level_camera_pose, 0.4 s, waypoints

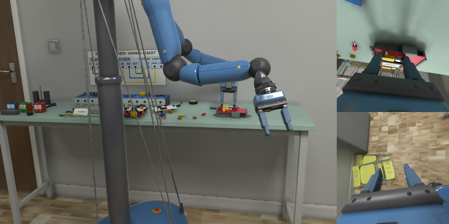R 340 316 974, 14 82 -55, -98 18 1, 60. L 329 410 1777, -11 86 -49, 98 0 -21, 59. Base. Camera 1270, -1 24 97, 100 3 0
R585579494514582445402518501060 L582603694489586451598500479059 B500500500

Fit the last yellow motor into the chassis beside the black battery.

L582603694489587451598500479074
